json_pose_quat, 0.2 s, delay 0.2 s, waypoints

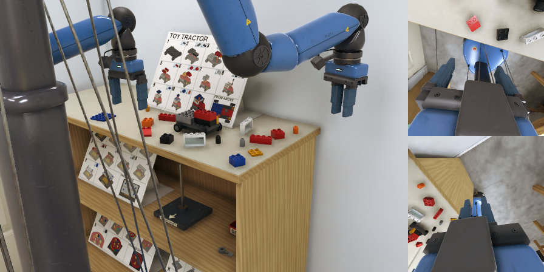R 534 -338 131, 0 0 -100, -26 -97 0, 24. L 254 169 131, 0 0 -100, 9 -100 0, 94. Base. Camera -445 -738 458, 69 62 -36, 66 -75 -3
{"right": {"position": [0.534, -0.338, 0.131], "rotation": [0.000, 0.991, -0.130, -0.001], "gripper": 0.024}, "left": {"position": [0.254, 0.169, 0.131], "rotation": [0.000, 0.999, 0.044, 0.000], "gripper": 0.094}, "base": [0.000, 0.000, 0.000]}

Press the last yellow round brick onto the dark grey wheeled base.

{"right": {"position": [0.534, -0.338, 0.132]}, "left": {"position": [0.260, 0.175, 0.133], "rotation": [-0.001, 0.999, 0.044, -0.002], "gripper": 0.054}}
